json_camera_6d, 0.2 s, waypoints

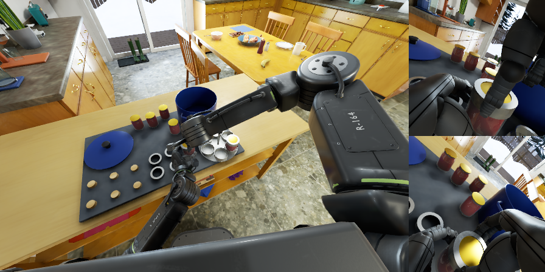R -64 28 558, 0 62 79, -34 -74 58, 48, tips 18 9 105, 19 71 106, 4 69 105, -8 36 47, -19 35 42. L -69 59 590, 41 -34 85, 89 36 -28, 51, tips 11 -7 104, 20 -71 106, 5 -70 106, -8 -36 47, -18 -35 43. Base. Camera 582, 0 -62 -79
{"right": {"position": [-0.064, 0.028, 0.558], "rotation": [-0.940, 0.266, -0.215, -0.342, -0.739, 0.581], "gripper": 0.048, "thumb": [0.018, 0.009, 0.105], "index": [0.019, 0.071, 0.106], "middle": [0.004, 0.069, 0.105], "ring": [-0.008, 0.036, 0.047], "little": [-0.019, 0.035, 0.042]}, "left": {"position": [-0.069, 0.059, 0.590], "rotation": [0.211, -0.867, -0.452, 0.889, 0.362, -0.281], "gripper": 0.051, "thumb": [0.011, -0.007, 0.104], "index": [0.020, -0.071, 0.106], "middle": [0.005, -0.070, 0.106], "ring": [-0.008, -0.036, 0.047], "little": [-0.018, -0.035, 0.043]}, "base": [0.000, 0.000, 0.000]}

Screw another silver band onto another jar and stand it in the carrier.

{"right": {"position": [-0.065, 0.028, 0.558], "rotation": [-0.732, 0.532, -0.426, -0.682, -0.575, 0.452], "gripper": 0.033, "thumb": [0.020, 0.053, 0.089], "index": [0.017, 0.047, 0.101], "middle": [0.005, 0.049, 0.099], "ring": [-0.008, 0.036, 0.046], "little": [-0.018, 0.035, 0.042]}, "left": {"position": [-0.070, 0.059, 0.589], "rotation": [0.291, -0.822, -0.489, 0.757, 0.510, -0.408], "gripper": 0.054, "thumb": [0.012, -0.005, 0.104], "index": [0.020, -0.072, 0.106], "middle": [0.005, -0.072, 0.106], "ring": [-0.008, -0.036, 0.047], "little": [-0.018, -0.035, 0.043]}, "base": [0.000, 0.000, 0.000]}
